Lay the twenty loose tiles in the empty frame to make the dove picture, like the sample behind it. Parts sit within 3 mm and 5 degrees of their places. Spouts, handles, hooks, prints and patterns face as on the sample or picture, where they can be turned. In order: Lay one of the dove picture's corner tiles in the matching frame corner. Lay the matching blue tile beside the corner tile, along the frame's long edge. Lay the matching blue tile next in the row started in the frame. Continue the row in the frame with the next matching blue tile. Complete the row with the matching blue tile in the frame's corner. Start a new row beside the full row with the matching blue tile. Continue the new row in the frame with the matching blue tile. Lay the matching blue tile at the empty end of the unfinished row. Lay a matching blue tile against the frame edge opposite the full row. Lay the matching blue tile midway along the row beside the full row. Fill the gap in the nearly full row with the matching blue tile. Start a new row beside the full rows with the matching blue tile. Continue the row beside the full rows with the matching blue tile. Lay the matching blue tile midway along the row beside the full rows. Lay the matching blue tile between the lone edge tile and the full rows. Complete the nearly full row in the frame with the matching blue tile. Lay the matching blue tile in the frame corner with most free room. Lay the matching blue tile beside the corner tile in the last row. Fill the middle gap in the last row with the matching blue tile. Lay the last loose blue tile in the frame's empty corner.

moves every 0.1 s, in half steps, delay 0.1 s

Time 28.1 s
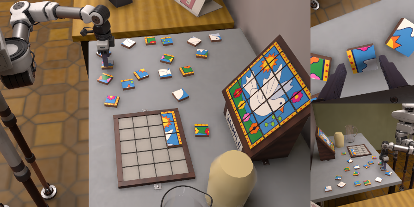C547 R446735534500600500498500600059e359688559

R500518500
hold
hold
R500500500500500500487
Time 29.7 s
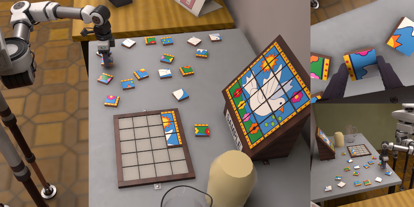C547 R447733533500600500496500600050e360686559

R551484411500466500500
R561486396500460500500
R564488389500458500500
R564490389498456500500
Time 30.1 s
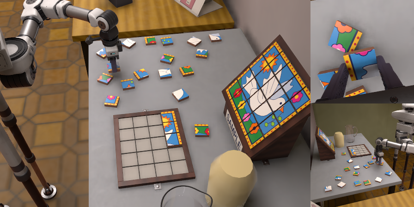C547 R458729512500600501470499595050e384678559

R564490389498456498500
R564492387498456498500
R566496387500456500500
R566498389500456500500
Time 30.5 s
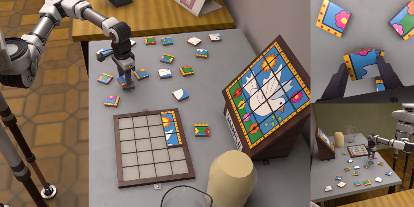C547 R472728488500600500441500581050e410671550

R564498389498456498500
R564500389498456498500
R564500389500456498500
R566500389500456498500
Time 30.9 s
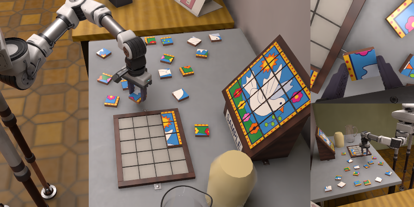C547 R485728464499600500418500558050e433667534

R566502389500456500500
R566504389498456500500
R566504389498456498500
R566504389500456498500
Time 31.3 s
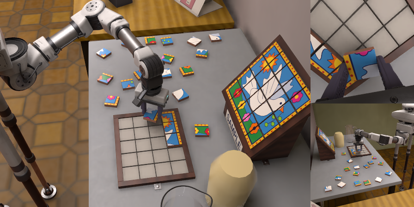C547 R497728443499600500406499533050e446666518

R564506391500456498500
R559508398500460498500
R555508411500464498500
R541508435498474500500
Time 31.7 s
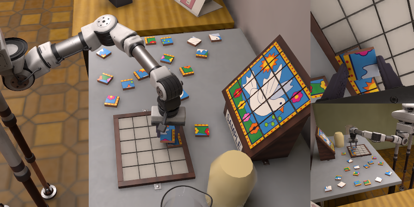C547 R510729420500600500400500502050e458668494

R526510460498484500500
R514508484500492498500
hold
hold
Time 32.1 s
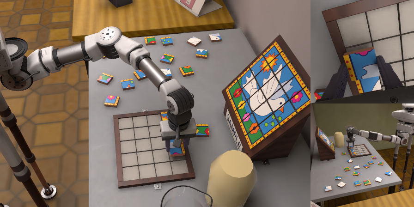C547 R516731409500600500401500488050e461670482

R500510502
R500522502500498500500
R500526502
R500522500
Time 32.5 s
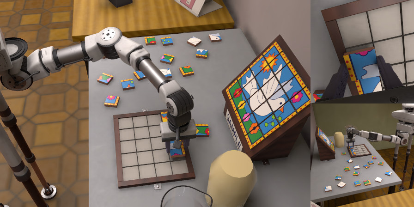C547 R516734409501600500401501487050e462672482

R500516500
R500510500500500502510
R500504500500500502509
hold
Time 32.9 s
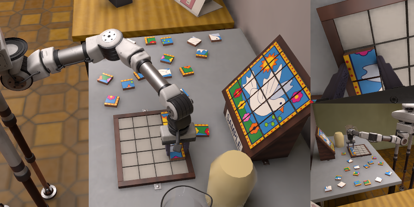C547 R516737409500600500401500487050e462673482

hold
hold
hold
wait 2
R500484500
